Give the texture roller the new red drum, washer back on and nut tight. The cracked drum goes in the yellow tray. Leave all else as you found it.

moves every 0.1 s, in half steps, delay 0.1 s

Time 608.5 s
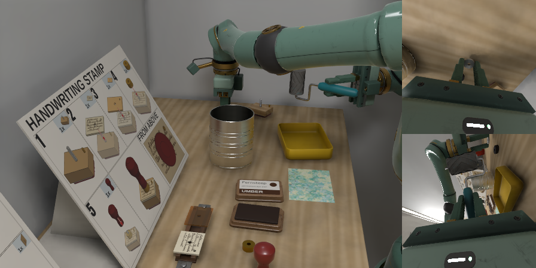C525 R573606534404500471500600500021e695610527 L512633546501600500520500598023e534566479

L502518501502508501500
L502508501
L503504499500502500500
hold
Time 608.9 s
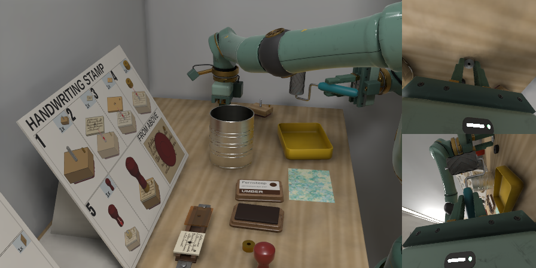C525 R574606534404500471500600500021e695610527 L511636547500600500526500596023e536568480

hold
L500502500
L500500500500500500514
L500500500500500500512
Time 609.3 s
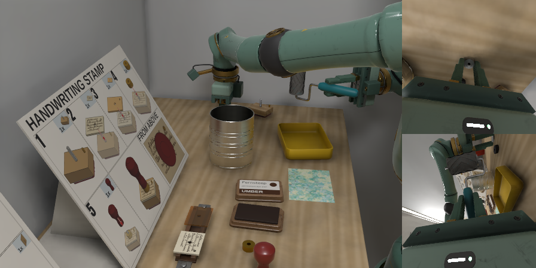C525 R574606534404500471500600500021e695610527 L511636547500600500527500596025e536568480

hold
hold
L502494501502500501500
L502470501504508505500e472488477
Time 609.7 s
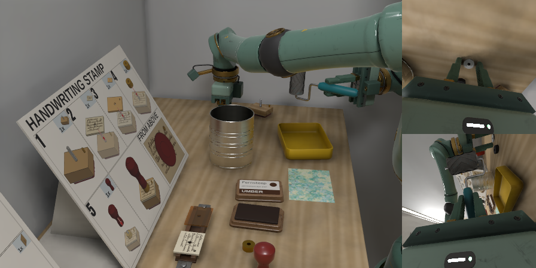C525 R574606534404500471500600500021e695610527 L512637547500600500527500596035e536568480

L502444501508516510500e453478462
L512422501511524512500
L523408501513528513500
L529402500513530516500
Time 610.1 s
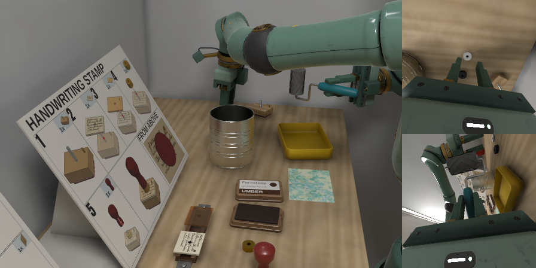C525 R573606534404500471500600500021e695610527 L513626547494600506538497593035e528564473

L534404499513532516525
L539410499512532515500
L543416500512530515500
L550426500514530514500
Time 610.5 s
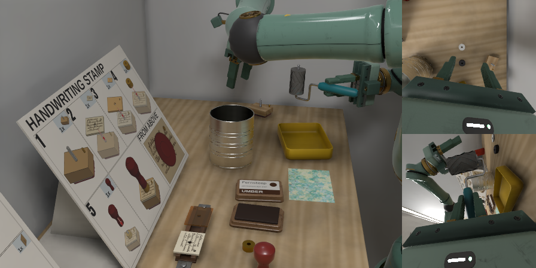C525 R573606534404500471500600500021e695610527 L521604547484597520560494579060e520556465

L559438498514532514500
L570452496513532516500
L580466498513530516500
L590480498512530515500
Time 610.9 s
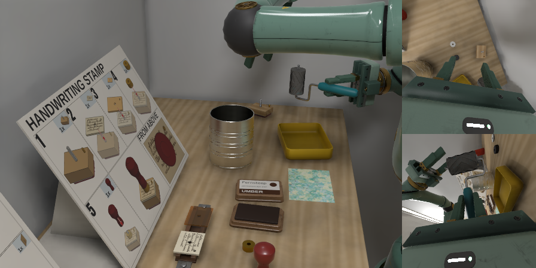C525 R573606534404500471500600500021e695610527 L532593546479592533576494565060e518551461

L594492495512530515500
L585496494511526512500
L571498494509522511500
L551498495507516507500
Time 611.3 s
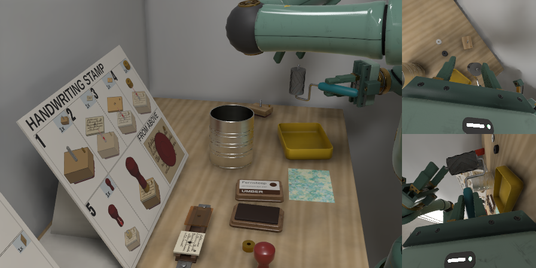C525 R574606534404500471500600500021e695610527 L553590545478585547589498545060e519551464

L533498498504510505500
L516500498
L506500499500502500500
hold
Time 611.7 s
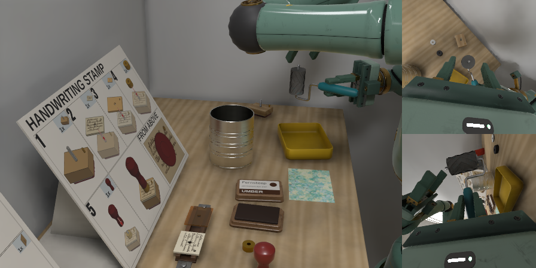C525 R574606534404500471500600500021e695610527 L559590545478583551592500540060e520551466

hold
hold
L499518504
L498538511
L498546511
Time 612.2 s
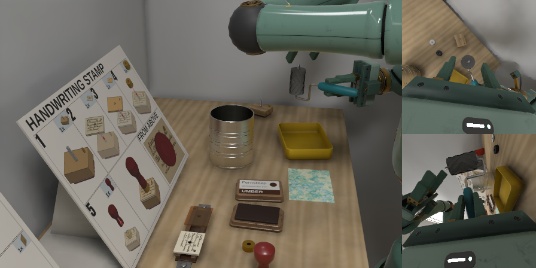C525 R574606534404500471500600500021e695610527 L559591545478583551592500539060e520553466

L497542508
L496540507
L496536507
L499528504
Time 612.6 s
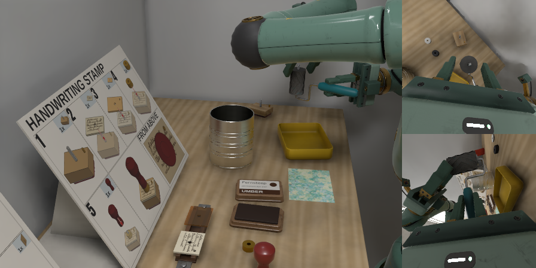C525 R574606534404500471500600500021e695610527 L558600547478583551592500539060e522559466

L501518503
L499508502
L500502500
hold
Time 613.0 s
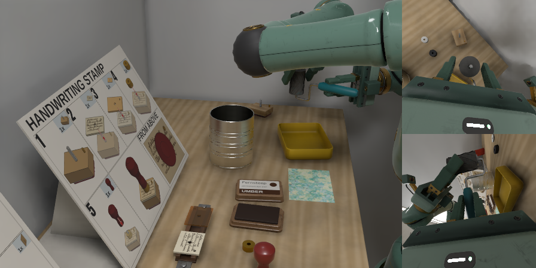C525 R574606534404500471500600500021e695610527 L558605548478583551592500539060e522563466

L501500498500500500460
L500498500500500500460
L500498500500500500460
L500498500502500501490
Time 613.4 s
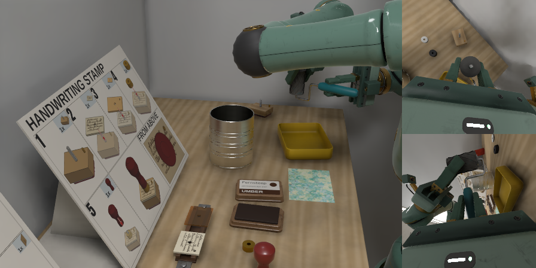C525 R574606534404500471500600500021e695610527 L558605548478583551592500539037e522563466

L501500498502500501490
L501500498500500500490
hold
hold
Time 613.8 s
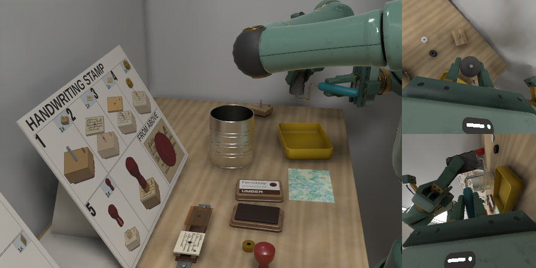C525 R574606534404500471500600500021e695610527 L557605548478583551592500539037e522563465

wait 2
L500480500
L500462500
L503452499
L501452498
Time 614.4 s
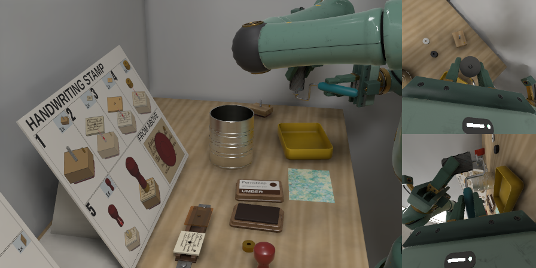C525 R573606534404500471500600500021e695610527 L557601548478583551592500539037e522560466

L500452500
L500454500
L500454500e499474504
L500454500
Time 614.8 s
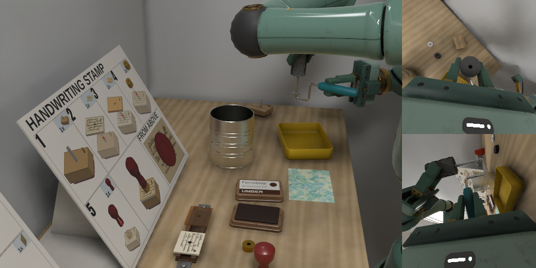C525 R573606534404500471500600500021e695610527 L558593548478583551592500539037e521553467

L500464500
L501474498
L501486498
hold
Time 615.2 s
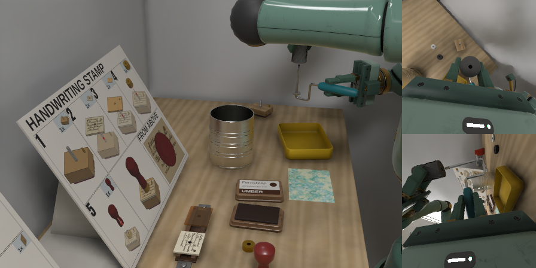C525 R574606534404500471500600500021e695610527 L558584548478583551592500539037e521548468

L500498500
hold
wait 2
L502498472
L502498443500498500500
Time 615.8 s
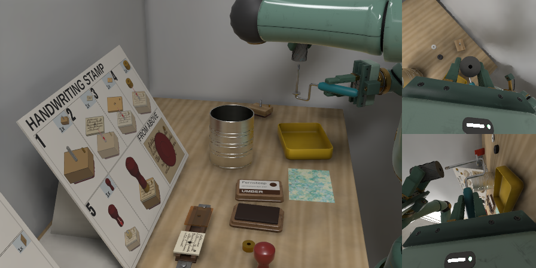C525 R574606534404500471500600500021e695610527 L558583548478583551592500539037e521547468

L499498418
L500504406
L500528409498498499500
L500552421e482536447
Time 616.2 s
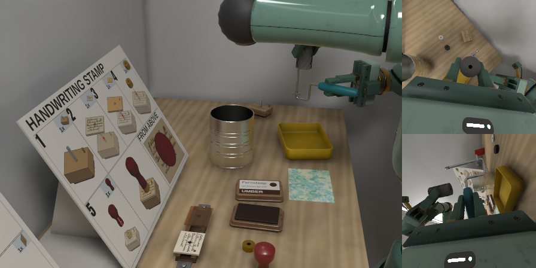C525 R574606534404500471500600500021e695610527 L557584530478583552592500540037e515545457

L501576441
L500590460500498500500
L500598471499496502500
L501598477
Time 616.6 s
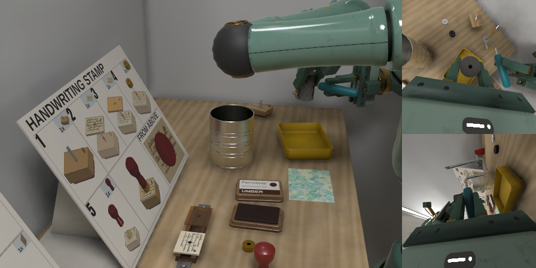C525 R573606534404500471500600500021e695610527 L557601519477583551591500541037e513556447

L501594481
L500588486
L501572491
L501556496
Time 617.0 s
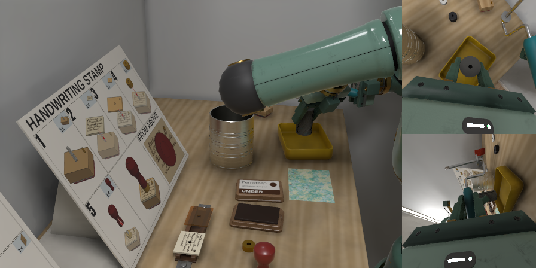C525 R573606534404500471500600500021e695610527 L557621515476583550591500542037e515571441

L501540498
L501528498
L501512498
hold
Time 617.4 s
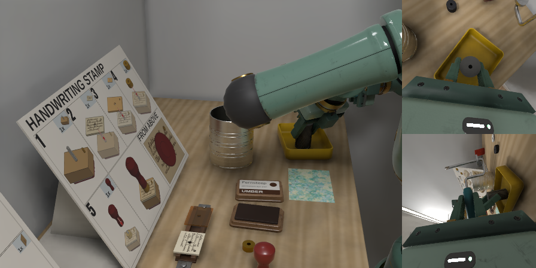C525 R574606534404500471500600500021e695610527 L557628515476583551591500542037e517577439

hold
L501504498
L501502498498498499523
hold
L500498500500500500500
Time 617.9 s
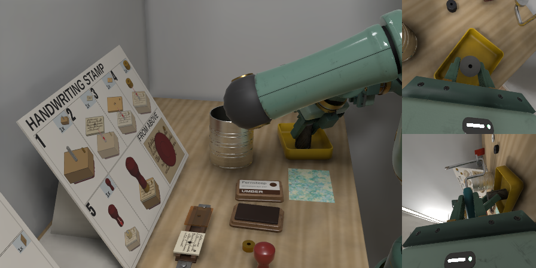C525 R574606534404500471500600500021e695610527 L557628515476583551591500542039e517577439

L500498500
L500494500
L501468498
L499436497
